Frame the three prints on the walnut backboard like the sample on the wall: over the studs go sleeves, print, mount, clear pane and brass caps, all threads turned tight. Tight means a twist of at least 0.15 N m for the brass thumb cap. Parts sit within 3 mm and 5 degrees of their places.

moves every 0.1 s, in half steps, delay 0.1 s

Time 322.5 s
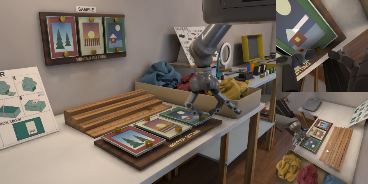C515 R569590483508600500600492498027t500475657i530623659m500525660r470624657e623442483

R540506499t500494504
R532508474
R505508460e508518497
R479508462e493526508
R461508487e472522520
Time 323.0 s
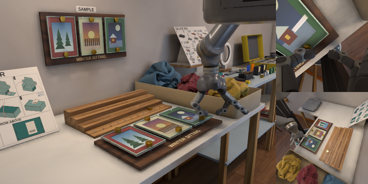C515 R573590478508600500600492498029t500473657i530623659m500525660r470624657e627442481

R461508515e462510525
R483508537e475500516
R509508543t500494504e494498504
R534508525
R544508499t500495504
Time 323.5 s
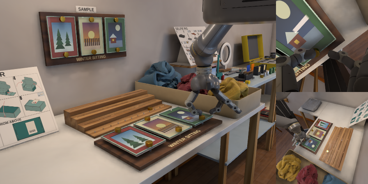C515 R571590484507600500600493498031t500471658i530623659m500525660r470624657e624441482

R530508472
R505510456t500498503e510518497
R477510462t500498503e491528509
R461508485t500498503
R465508513
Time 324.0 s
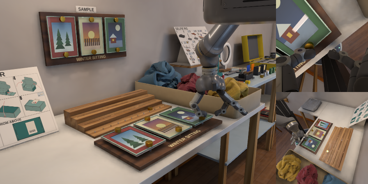C515 R571590477508600500600492498029t500473658i530623659m500525660r470624657e625443482

R479508537
R509508539t500495504e494500504
R534508527e515498491
R542508499e523500486
R534510472t500497503e521508487
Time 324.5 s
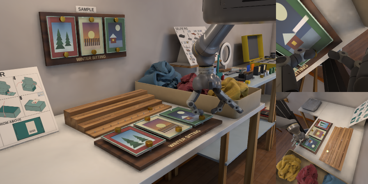C515 R573590483507600500600493498031t500471659i530623659m500525660r470624657e626441481

R505510458e506516498
R477510460e489524511
R461508487
R461508515t500496503
R481508537
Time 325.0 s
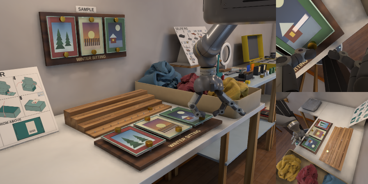C515 R569590479508600500600492498028t500473658i530623659m500525660r470624657e624443483

R509508543t500495503e494498504
R534508525t500495503e515500491
R544508497e527500484
R530508470e523504488
R505508456e508518497
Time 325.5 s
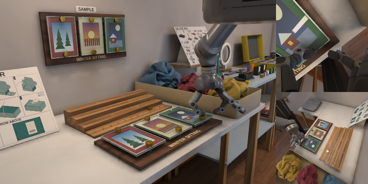C515 R575590482507600500600493498031t500470658i530623659m500525660r470624657e628441480

R477510464t500499502
R459508485
R463508515
R481506537
R511506539e496498502
